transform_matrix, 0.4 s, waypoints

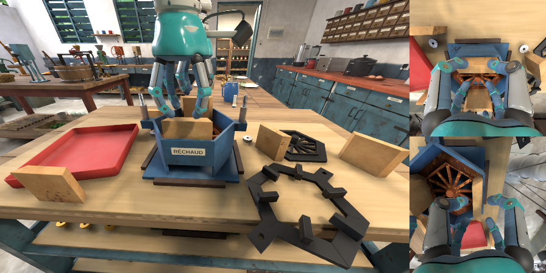R 401 68 187, 0 0 -100, -74 67 0, 48, tips 0 -31 123, 31 0 123, 0 31 123, -31 0 123. L 556 71 185, 0 1 -100, 73 -69 -1, 49, tips 0 31 123, 31 0 123, 0 -31 123, -31 0 123. Base. Head 6 32. Camera 166 9 272, 85 8 -52, 10 -100 0
right matrix: -0.673 -0.740 0.001 0.401 -0.740 0.673 0.002 0.068 -0.002 0.000 -1.000 0.187; gripper: 0.048; thumb: 0.000 -0.031 0.123; index: 0.031 0.000 0.123; middle: 0.000 0.031 0.123; ring: -0.031 0.000 0.123
left matrix: 0.685 0.728 0.002 0.556 0.728 -0.685 0.012 0.071 0.010 -0.007 -1.000 0.185; gripper: 0.049; thumb: 0.000 0.031 0.123; index: 0.031 0.000 0.123; middle: 0.000 -0.031 0.123; ring: -0.031 0.000 0.123
base: 0.000 0.000 0.000
head: 0.100 0.551

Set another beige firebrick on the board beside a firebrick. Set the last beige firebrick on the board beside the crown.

right matrix: -0.679 -0.734 0.000 0.402 -0.734 0.679 0.002 0.067 -0.002 0.001 -1.000 0.163; gripper: 0.042; thumb: 0.000 -0.026 0.122; index: 0.023 0.000 0.121; middle: 0.000 0.024 0.121; ring: -0.023 0.000 0.121
left matrix: 0.673 0.740 0.000 0.555 0.740 -0.672 0.012 0.071 0.009 -0.008 -1.000 0.164; gripper: 0.042; thumb: 0.000 0.026 0.121; index: 0.023 0.000 0.121; middle: 0.000 -0.024 0.121; ring: -0.023 0.000 0.121
